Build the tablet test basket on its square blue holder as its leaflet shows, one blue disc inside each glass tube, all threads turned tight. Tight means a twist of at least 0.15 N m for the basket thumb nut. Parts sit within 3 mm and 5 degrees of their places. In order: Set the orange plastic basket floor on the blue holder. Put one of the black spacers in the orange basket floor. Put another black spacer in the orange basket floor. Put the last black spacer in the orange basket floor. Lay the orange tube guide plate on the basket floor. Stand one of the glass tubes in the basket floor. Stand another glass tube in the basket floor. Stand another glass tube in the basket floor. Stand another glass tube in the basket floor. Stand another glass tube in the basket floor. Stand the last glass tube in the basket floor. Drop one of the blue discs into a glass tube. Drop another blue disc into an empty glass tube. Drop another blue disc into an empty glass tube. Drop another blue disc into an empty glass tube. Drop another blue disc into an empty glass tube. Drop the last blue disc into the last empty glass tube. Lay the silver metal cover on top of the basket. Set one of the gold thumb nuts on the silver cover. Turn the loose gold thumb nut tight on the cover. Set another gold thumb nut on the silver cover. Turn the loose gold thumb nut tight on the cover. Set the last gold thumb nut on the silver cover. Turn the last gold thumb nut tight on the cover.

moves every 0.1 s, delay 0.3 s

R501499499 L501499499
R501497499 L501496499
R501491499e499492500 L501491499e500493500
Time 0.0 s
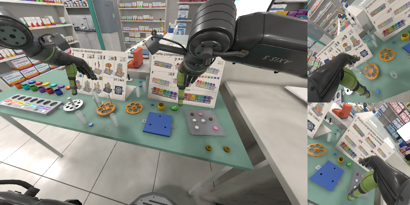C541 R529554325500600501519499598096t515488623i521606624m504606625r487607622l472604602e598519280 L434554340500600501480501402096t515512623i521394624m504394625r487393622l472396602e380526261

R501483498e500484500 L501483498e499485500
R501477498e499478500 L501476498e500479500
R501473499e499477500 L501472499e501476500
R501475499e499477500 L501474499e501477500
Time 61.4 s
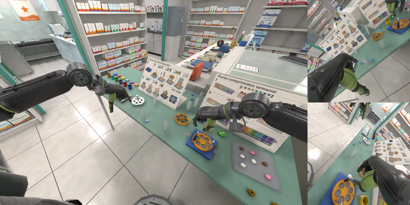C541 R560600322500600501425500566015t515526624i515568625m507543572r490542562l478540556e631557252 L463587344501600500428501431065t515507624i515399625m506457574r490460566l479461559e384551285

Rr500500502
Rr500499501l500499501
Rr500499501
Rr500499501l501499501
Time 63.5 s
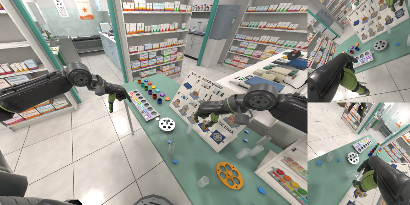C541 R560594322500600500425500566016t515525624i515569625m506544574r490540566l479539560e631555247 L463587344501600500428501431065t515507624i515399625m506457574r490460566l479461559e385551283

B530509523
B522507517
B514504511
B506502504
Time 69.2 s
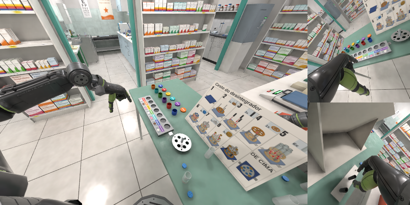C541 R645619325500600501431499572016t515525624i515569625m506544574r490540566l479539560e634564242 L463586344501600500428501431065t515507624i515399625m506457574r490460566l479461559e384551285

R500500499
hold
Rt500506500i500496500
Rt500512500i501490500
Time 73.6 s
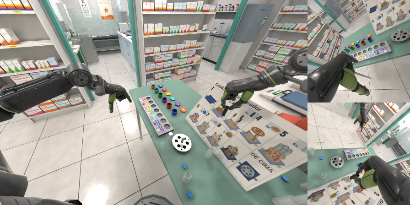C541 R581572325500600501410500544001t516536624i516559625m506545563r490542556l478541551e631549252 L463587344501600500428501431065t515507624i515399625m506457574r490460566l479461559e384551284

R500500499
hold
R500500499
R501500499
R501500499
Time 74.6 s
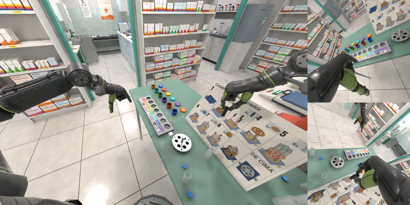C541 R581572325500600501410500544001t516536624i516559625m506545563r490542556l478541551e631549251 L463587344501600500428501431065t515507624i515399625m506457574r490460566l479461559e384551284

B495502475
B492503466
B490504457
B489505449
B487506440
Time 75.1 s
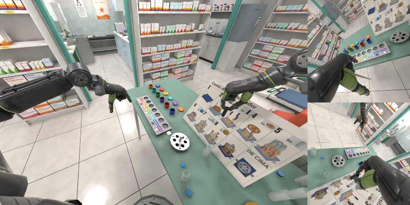C541 R581572324500600501410500544001t516536624i516559625m506545563r490542556l478541551e631549251 L463587344501600500428501431065t515507624i515399625m506457574r490460566l479461559e384551284

B486507434
B485507429
B484507425
B483508422
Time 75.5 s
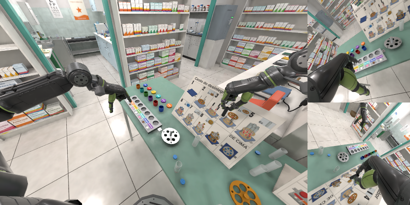C541 R581572324500600501410500544001t516536624i516559625m506545563r490542556l478541551e631549251 L463587344501600500428501431065t515507624i515399625m506457574r490460566l479461559e384551284

B482508418
B482508418
B483508420
B483508421
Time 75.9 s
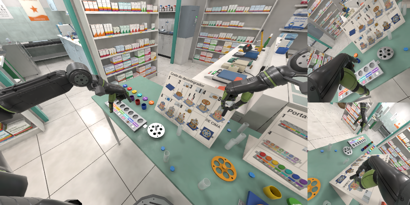C541 R581572324500600501410500544001t516536624i516559625m506545563r490542556l478541551e631549251 L463587344501600500428501431065t515507624i515399625m506457574r490460566l479461559e384551284

B484507424
B485507431
B486506436
B488506442
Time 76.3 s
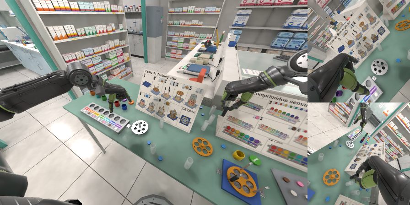C541 R581572325500600501410500544001t516536624i516559625m506545563r490542556l478541551e631549252 L463587344501600500428501431065t515507624i515399625m506457574r490460566l479461559e384551285

B490505450
B491504458
B493502467
B495502478
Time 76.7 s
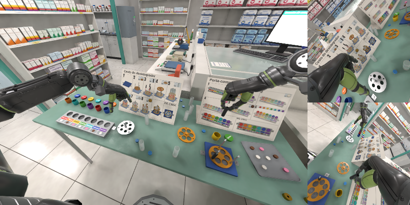C541 R581572325500600501410499544001t516536624i516559625m506545563r490542556l478541551e631549252 L463587344501600500428501431065t515507624i515399625m506457574r490460566l479461559e384551285

B497501488
hold
hold
hold
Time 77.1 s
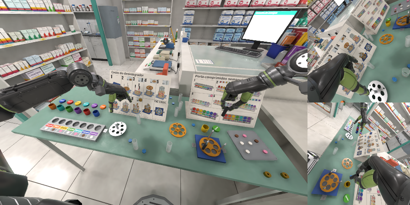C541 R581572325500600501410500544001t516536624i516559625m506545563r490542556l478541551e631549252 L463587345501600500428501431065t515507624i515399625m506457574r490460566l479461559e384551285

hold
hold
R499510498
R498523499
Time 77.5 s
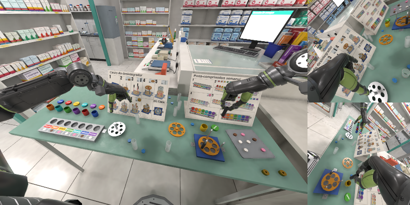C541 R581572325500600501410500544001t516536624i516559625m506545563r490542556l478541551e631549252 L463587344501600500428501431065t515507624i515399625m506457574r490460566l479461559e384551284

R498536499
R498542499
R498540499
R499531499
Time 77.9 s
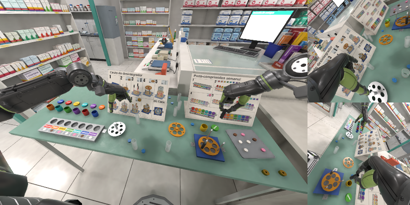C541 R580577325500600501410500544001t516536624i516559625m506545563r490542556l478541551e632551251 L463587344501600500428501431065t515507624i515399625m506457574r490460566l479461559e384551285

R499520499
R499510499
R499504499
R500501499
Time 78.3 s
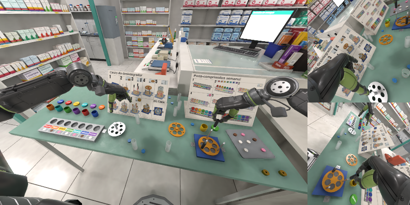C541 R580594325500600501410500544001t516536624i516559625m506545563r490542556l478541551e632557249 L463587344501600500428501431065t515507624i515399625m506457574r490460566l479461559e384551284

R500500499
Ri501489496
hold
hold
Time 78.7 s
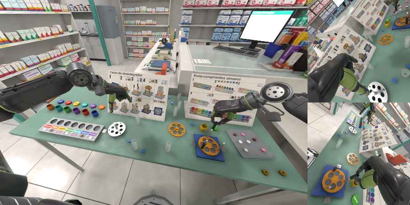C541 R579597325500600501410500544001t516536624i516559625m506545563r490542556l478541551e632559249 L463587344501600500428501431065t515507624i515399625m506457574r490460566l479461559e384551284

hold
hold
R500498499
hold
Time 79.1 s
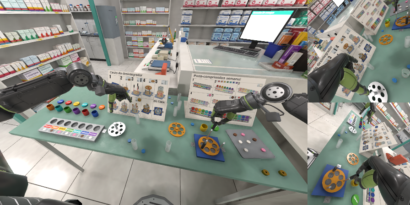C541 R579597325500600501410500544001t516536624i516559625m506545563r490542556l478541551e632559249 L463587344501600500428501431065t515507624i515399625m506457574r490460566l479461559e384551284

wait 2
R500499498501499500500
R501500498502499502500t501510498
R501502499503500502500e502499495
R501504499
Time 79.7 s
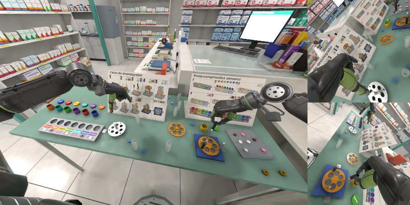C541 R580597325500600501410500544001t516536624i516559625m506545563r490542556l478541551e632559249 L463587344501600500428501431065t515507624i515399625m506457574r490460566l479461559e384551284

R500504499
R500506499
R500504499
R500498499
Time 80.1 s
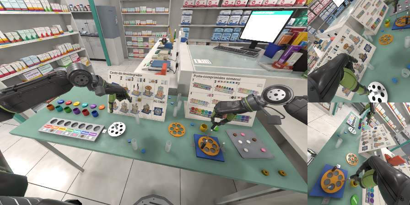C541 R580598325498600504410497543001t515536625i516558625m506545563r490542556l478541551e633559247 L463587344501600500428501431065t515507624i515399625m506457574r490460566l479461559e384551285

hold
hold
hold
hold
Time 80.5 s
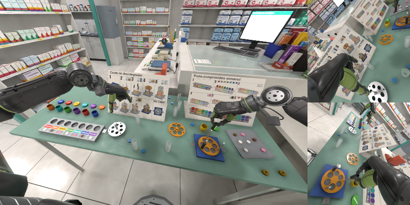C541 R580599325498600504410497543001t515536625i516558624m506545563r490542556l478541551e633559247 L463587344501600500428501431065t515507624i515399625m506457574r490460566l479461559e384551285

hold
R500496499
R500494499500500501500
hold
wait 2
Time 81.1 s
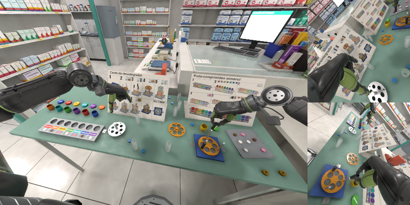C541 R580598325498600504410497543001t515536625i516558624m506545563r490542556l478541551e633559247 L463587344501600500428501431065t515507624i515399625m506457574r490460566l479461559e384551284

R500499499499500499500
R500500499499500497500t501511496i501491497
R499501499499500496500
R499503498
R500505498
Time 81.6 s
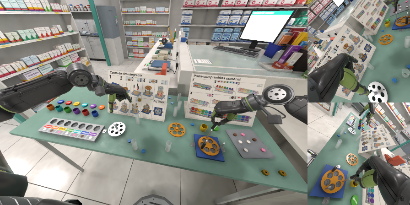C541 R580598325498600503410497543001t515536625i516558624m506545563r490542556l478541551e633559247 L463587344501600500428501431065t515507624i515399625m506457574r490460566l479461559e384551284

R500505498
R500502499
hold
hold
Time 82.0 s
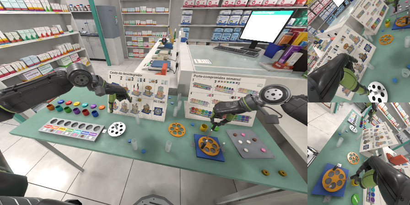C541 R580599325502600502410500543001t515536624i516558625m506545563r490542556l478541551e633559248 L463587344501600500428501431065t515507624i515399625m506457574r490460566l479461559e384551284

R500501499
R499508499
R499517499
R500524498501500501500
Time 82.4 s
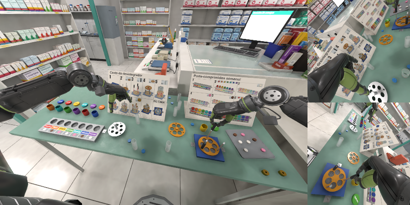C541 R580600325501600502410500543001t515536624i516558625m506545563r490542556l478541551e633559248 L463587344501600500428501431065t515507624i515399625m506457574r490460566l479461559e384551284

R500528499
R500526499
R500523499
R500517498
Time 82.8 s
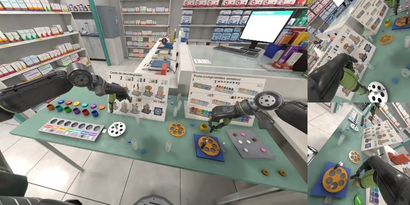C541 R580607325501600502410500543001t515536624i516559625m506545563r490542556l478541551e633561248 L463587344501600500428501431065t515507624i515399625m506457574r490460566l479461559e384551284

R499512498t500508498i501493498
R499505499t500503499i500498499
R500501499t500499500i500501500
R500499499t501497500i500503500
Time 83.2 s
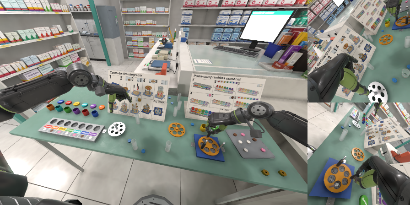C541 R580617325501600503410499544001t515536624i516559625m506545563r490542556l478541551e632565247 L463587344501600500428501431065t515507624i515399625m506457574r490460566l479461559e384551284

Rt501495500i500504500
hold
Rt500496500m500500502r500498502l500499502
Rm500499507r500498506l500499503
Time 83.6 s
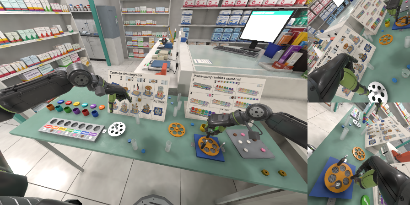C541 R580619325501600503410499544004t515534624i516561625m506545563r490542556l478541551e632566247 L463587344501600500428501431065t515507624i515399625m506457574r490460566l479461559e384551284

Rt500498500i500501501m500499505
Ri499501501m500497505l501499505
Rm500498505r500500502
Rm500499506r500500502l501499503
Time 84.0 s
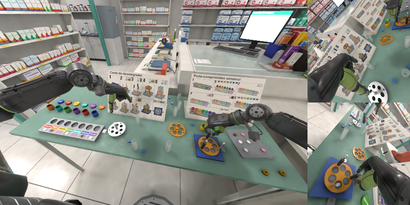C541 R580619325501600503410499544010t515529624i516564625m506544565r490541559l478541553e632566247 L463587344501600500428501431065t515507624i515399625m506457574r490460566l479461559e384551284

Rr500500502
R499500498m500502505l500500501
R499496498m499502505r500500501
R499490498m499503504e500494502
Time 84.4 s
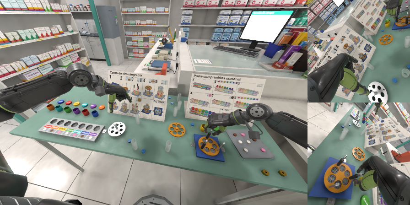C541 R580618325501600503410499544010t515529624i515565626m507541570r490540563l479539558e632566247 L463587344501600500428501431065t515507624i515399625m506457574r490460566l479461559e384551284

R501481500499499500500e500491503
R503473503499498500500t500496500i500503499m500500499r500500501
R506466508500497500500l500500501
R508460511500496500500
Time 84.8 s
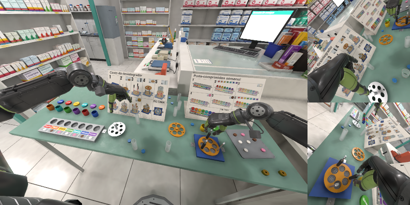C541 R579617325500600503410499543011t515528624i515565626m506544575r490540565l479539559e632565247 L463587344501600500428501431065t515507624i515399625m506457574r490460566l479461559e384551284

R510454513500496500500i500502500r500500501
R510450514499496500500
R510449515499495500500e490480522 Le501501501
R511449515500494500500e488478522
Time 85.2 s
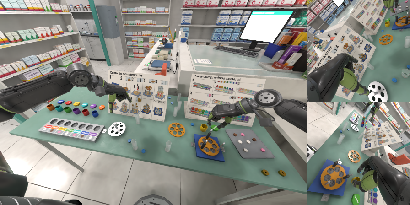C541 R582603328500600502408499540016t515525624i515567625m506544575r490540565l479539559e631561251 L463587344501600500428501431065t515507624i515399625m506457574r490460566l479461559e384552284

R511451514500495500500e486478523
R509455513500496500500
R508461511499496499500
R507467508499496499500
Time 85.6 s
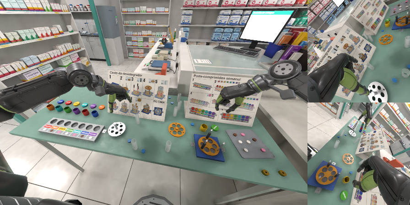C541 R587582335500600502405499533016t515525624i515568625m506544575r490540566l478539560e628553259 L463587344501600500428501431065t515507624i515399625m506457574r490460566l479461559e384552284

R505476506
R503484503500499500500
R502492501
hold
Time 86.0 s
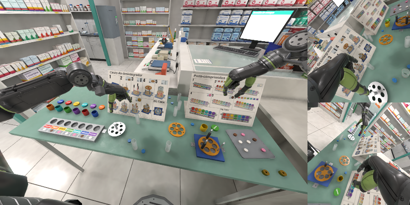C541 R590564340500600500404500527016t515525624i515568625m506544575r490540566l478539560e621544268 L463587344501600500428501431065t515507624i515399625m506457574r490460566l479461559e384551284

hold
R500499498
hold
B505504503
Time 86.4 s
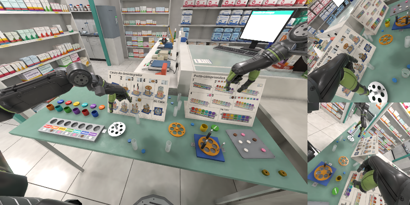C541 R591560341500600500403500526016t515525624i515568625m506544575r490540566l478539560e619542270 L463587344501600500428501431065t515507624i515399625m506457574r490460566l479461559e384551284

B513511508
B522519515
B530526520
R495500505 B537532525
B543537529
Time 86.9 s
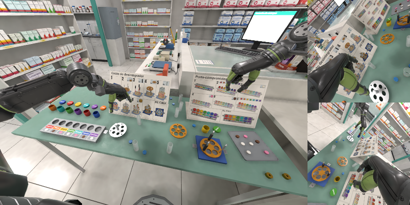C541 R591560341499600501403499526016t515525624i515568625m506544575r490540566l478539560e618542270 L463586345500600501428501431065t515507624i515399625m506457574r490460566l479461559e384552286

B547541531
B548543532
B550544534
B548542533
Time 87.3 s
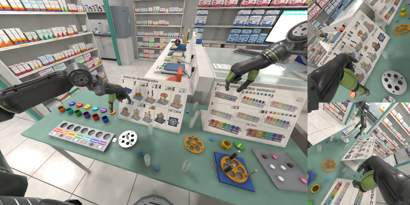C541 R591560341500600500403500526016t515525624i515568625m506544575r490540566l478539560e620542266 L463587345501600500428501431065t515507624i515399625m506457574r490460566l479461559e386552283

B546540531
B541537528
B536532524
B529524519
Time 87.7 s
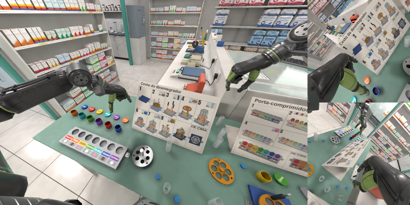C542 R591560341500600500403500526016t515525624i515568625m506544575r490540566l478539560e621542265 L463587344501600500428501431065t515507624i515399625m506457574r490460566l479461559e386551282

B520517513
B511509508
hold
hold
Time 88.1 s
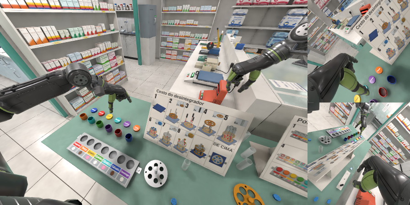C542 R592560340500600500403500526016t515525624i515568625m506544575r490540566l478539560e621542266 L463587343501600500428501431065t515507624i515399625m506457574r490460566l479461559e386551282

hold
hold
hold
hold
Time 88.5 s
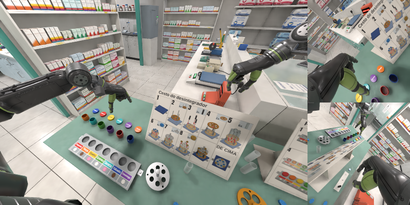C541 R592560340500600500403500526016t515525624i515568625m506544575r490540566l478539560e619542270 L463586344501600501428501431065t515507624i515399625m506457574r490460566l479461559e384551284

hold
hold
hold
hold
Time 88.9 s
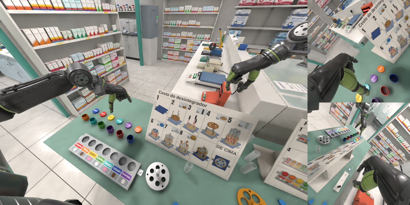C541 R591560341500600500403500526016t515525624i515568625m506544575r490540566l478539560e619542270 L463587344501600500428501431065t515507624i515399625m506457574r490460566l479461559e384551284

R501510500
R502522502500499500500
R504533503500498500500
R504539504
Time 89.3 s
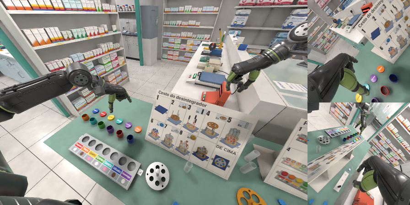C541 R591561341500600500403500526016t515525624i515568625m506544575r490540566l478539560e619542270 L463587344501600500428501431065t515507624i515399625m506457574r490460566l479461559e384551284

R505544504500498500500
R505547504e501520500
R505548505501498500500e500517501
R505547505501498500500
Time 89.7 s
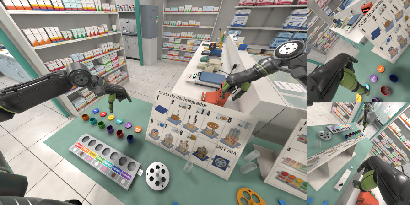C541 R593576343500600500403500524016t515525624i515568625m506544575r490540566l478539560e620549270 L463587344501600500428501431065t515507624i515399625m506457574r490460566l479461559e384551284

R505546504500498500500
R503542503
R501537501501499500500
R499530499
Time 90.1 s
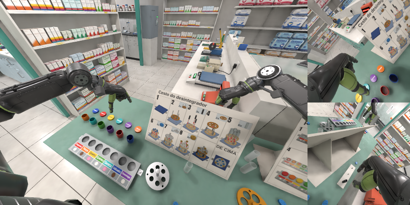C541 R595597346500600500402500521016t515525624i515568625m506544575r490540566l478539560e620557270 L463587344501600500428501431065t515507624i515399625m506457574r490460566l479461559e384551284

R499521498
R499513499
R499505499
hold
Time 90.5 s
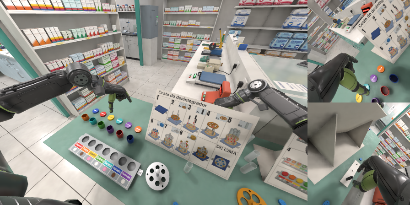C541 R595612346500600501402500520016t515525624i515568625m506544575r490540566l478539560e619565270 L463587344501600500428501431065t515507624i515399625m506457574r490460566l479461559e384551284

R500499499
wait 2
R500505498
R500510499
R500513499
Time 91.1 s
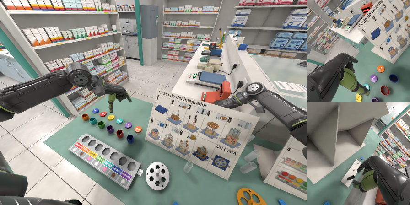C541 R595615347500600501402500520016t515525624i515568625m506544575r490540566l478539560e619567271 L463587344501600500428501431065t515507624i515399625m506457574r490460566l479461559e384551284

R500512499500499499500
R500511499
R499507499500500500500
hold
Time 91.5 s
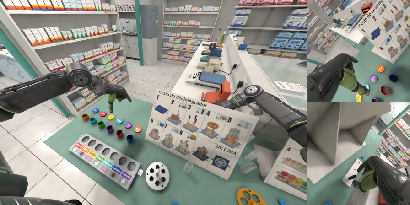C541 R595619347500600501402500520016t515525624i515568625m506544575r490540566l478539560e618568271 L463587344501600500428501431065t515507624i515399625m506457574r490460566l479461559e384551284

R500499498
Rt500506500i500496500
Rt500512500i500490501
R500499499i501490500
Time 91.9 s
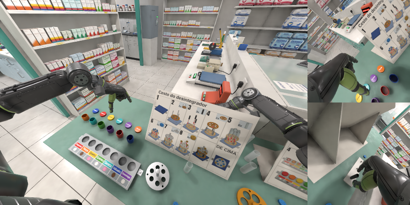C541 R595622347500600501402500519016t515525624i515568625m506544575r490540566l478539560e617570271 L463587344501600500428501431065t515507624i515399625m506457574r490460566l479461559e384551284

Rt500503499i500498499
Rt501507498i501493498m500500498r500500498l500500499
R500499499t501511497i501490497m500500497r500500497l501500497
Rt501512497i502489497m500500497
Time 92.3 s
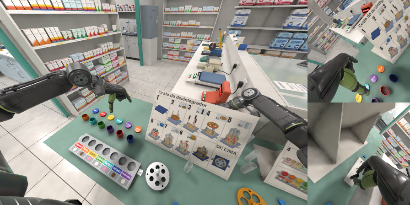C541 R595622347500600501402500519003t515534624i516561626m506544574r490540566l478539560e617570271 L463587344501600500428501431065t515507624i515399625m506457574r490460566l479461559e384551284

Rm500500497r500500497l501501497
Rm500500497r500500497l501500498
Rm500500497l500500498
Rm500500497r500500497l500500498
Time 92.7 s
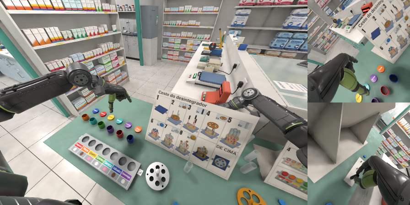C541 R595622347500600501402500519000t515536624i516559625m506544572r490540563l479539557e617570271 L463587344501600500428501431065t515507624i515399625m506457574r490460566l479461559e384551284

R500498499
R500495499m500500497r500501497l500501498
R500490498e501492501
R501482498500501500500m500500497r500501498l500501498
